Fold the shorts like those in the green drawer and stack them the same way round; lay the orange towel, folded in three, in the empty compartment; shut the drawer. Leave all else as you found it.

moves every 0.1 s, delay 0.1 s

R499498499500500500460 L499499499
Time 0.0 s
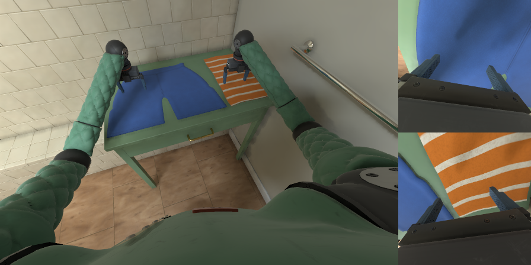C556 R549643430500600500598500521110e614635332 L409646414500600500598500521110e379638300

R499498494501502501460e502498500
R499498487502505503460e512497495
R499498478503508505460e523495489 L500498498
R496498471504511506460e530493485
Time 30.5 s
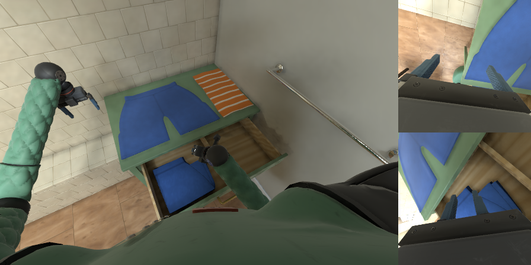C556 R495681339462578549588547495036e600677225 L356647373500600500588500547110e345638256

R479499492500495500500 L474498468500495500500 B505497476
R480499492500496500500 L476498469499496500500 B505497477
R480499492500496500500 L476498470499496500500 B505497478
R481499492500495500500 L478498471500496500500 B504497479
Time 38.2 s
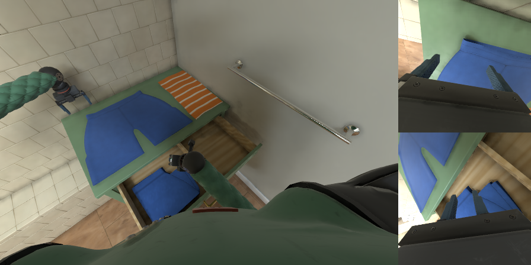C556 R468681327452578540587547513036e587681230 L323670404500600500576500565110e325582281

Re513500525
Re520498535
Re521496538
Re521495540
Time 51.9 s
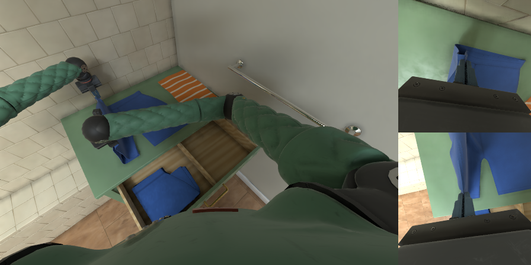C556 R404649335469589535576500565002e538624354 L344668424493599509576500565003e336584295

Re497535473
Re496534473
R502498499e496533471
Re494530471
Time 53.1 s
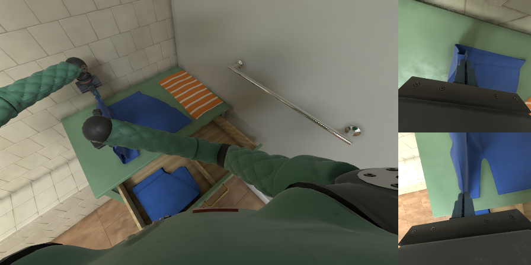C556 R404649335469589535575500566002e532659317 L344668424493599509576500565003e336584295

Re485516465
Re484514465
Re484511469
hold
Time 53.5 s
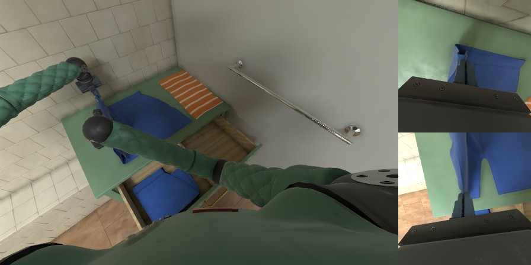C556 R404649335469588535576500566002e527667302 L344668424493599509576500565003e336584296

hold
hold
hold
hold
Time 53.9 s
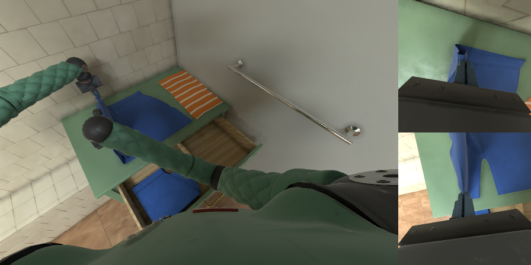C556 R404649336470588536576500565002e525669297 L344668425493599509576500565003e337584296

hold
hold
hold
hold
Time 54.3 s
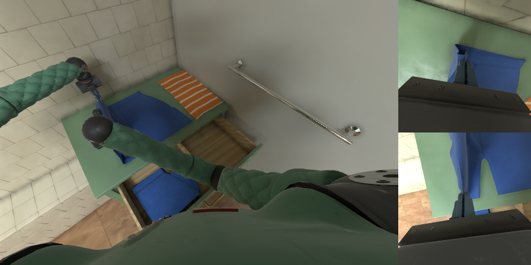C556 R404649335469588536576500565002e525669297 L344668424493599509576500565003e337584296

hold
R509490505501500501500 L505496502
R516482512502500502500 L509494506501500501500
R522476517502500502500 L513492509
R525474519503500502500 L514492510501500502500
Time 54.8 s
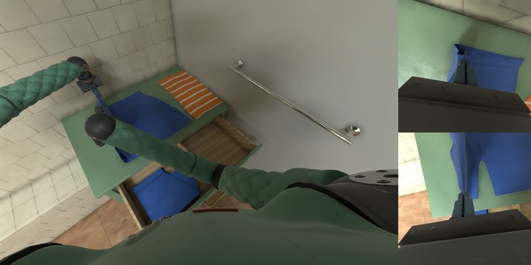C556 R408644339468587537576500565002e528668301 L347667426492599509576500565003e338584298

R529472522504500503500 L516493512
R532473525504500503500 L518494513502500501500
R533481526 L518495513502500501500e517501519
R534491526 L518496513502500502500
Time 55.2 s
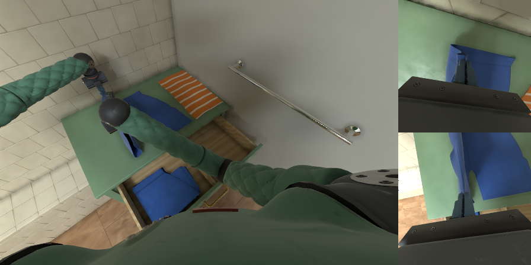C556 R419635348465584541576500566002e534667305 L352665431491599511576500565003e341584301

R534498527 L519497515502500502500
R533501527 L518499514502500502500
R534503526 L518500514
R534506525 L518502514502500501500
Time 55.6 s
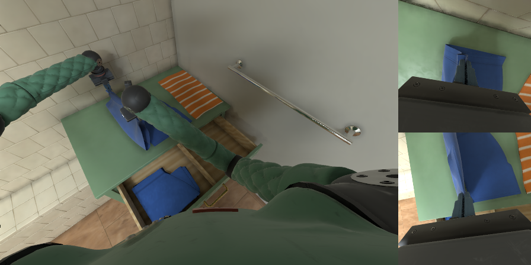C556 R432633360465584541575500566002e545667309 L359665437489599513576500565003e346584307

R532509525 L518503514502500502500
R531512525 L516504512502500502500
R531515524 L517505512502500502500
R530517523 L516506512e526506520
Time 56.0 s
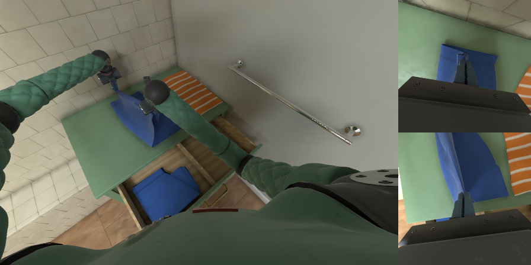C556 R447639373465584541576500566002e561668309 L367668444487598515576500566003e353586313

R528518521 L515507512502500501500e526506520
R525519519 L513507510502500501500
R520518515 L511507507502501502500
R515515511 L509505505
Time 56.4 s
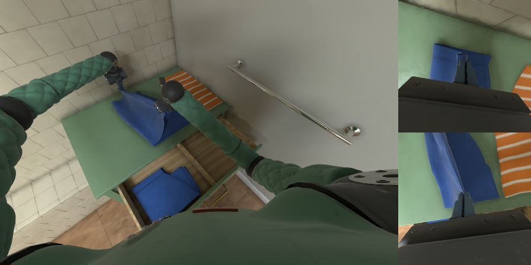C556 R457646381465584541575500566002e570668308 L372671449486598517575499566003e357587317

R509507505 L504502503
R504501501
L501498499
hold
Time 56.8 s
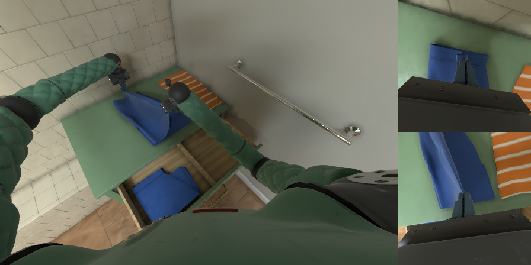C556 R460651384465584541576500566002e574668306 L374673450485597518576500565003e359588318

hold
hold
hold
hold
hold
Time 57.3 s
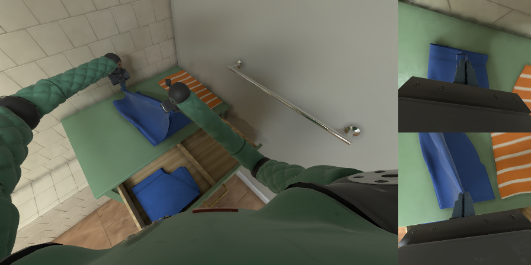C556 R460651384465584541576500565002e574668306 L374673450485597518576500565003e360588318

hold
R506503502499500500500 L503500501
R511509507499500499500 L506502503501500501500
R516515511498500498500 L510505506
R518519513497500498500 L510507507501500502500
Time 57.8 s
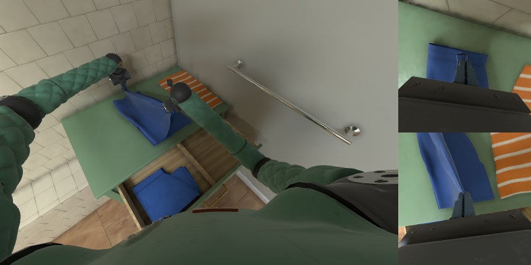C556 R462653386465585540576500566002e576668306 L376674451485597519576499565003e361589319

R518521513497500498500 L510508507
R517522512498501498500 L510509506502500501500
R516523511497500497500 L508509505502500501500
R515524510496500497500 L508509504502500501500
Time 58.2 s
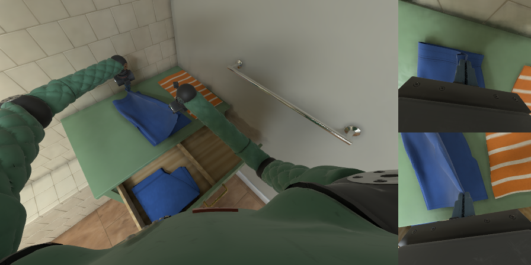C556 R470664392469588536576500565002e581667305 L379679455483596520576500565003e367592322

R514526510496500496500 L507509505
R513527509496500496500 L506511505501500501500
R511528508495500496500 L507511504
R510528507495500496500 L507512503
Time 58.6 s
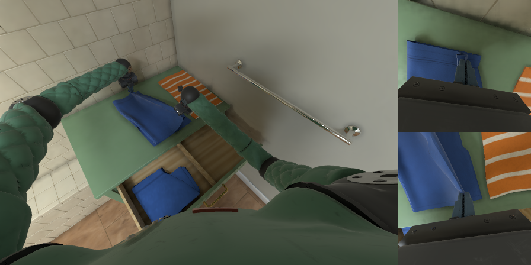C556 R475674397473591531576500565002e583667306 L382683457482596521576499565003e371594324

R509528505496500496500 L505512503501500501500
R507528504496500496500 L505512502
R505523502496500497500 L503509501e526506512
R503517501497500497500 L502507500
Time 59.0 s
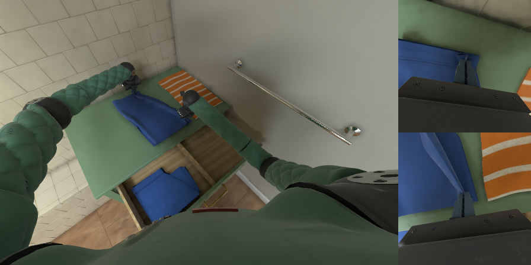C556 R478687399479595525576500566002e583667306 L384690459482596522576499565003e376597326

R502509500 L502502500501500501500
hold
hold
hold
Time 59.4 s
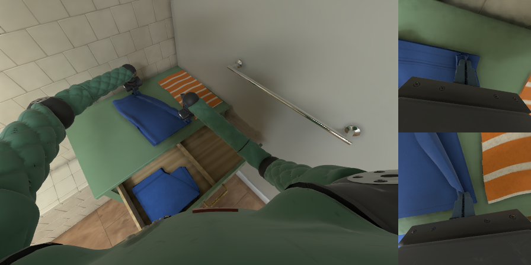C556 R479692400481596522576500566002e582667306 L384692459481595523576500565003e377597327

R500499499500500500518 L500498499500500500517
hold
hold
hold
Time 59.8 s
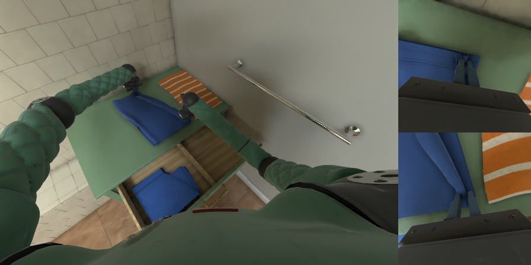C556 R479692400481596522576500566020e582667306 L384692460481596523576499565016e378597327

hold
R501498499 L502498499
R503499500 L503498500
R505499503 L505497501
R507498505 L507496503
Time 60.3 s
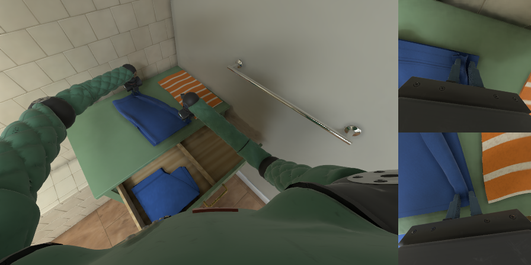C556 R479692400481596522576500566020e583667306 L385692460481596523576500565020e378597327

R509496507 L509495506
R511494508 L510494507
R512490509 L512489507
R511484508 L511483507
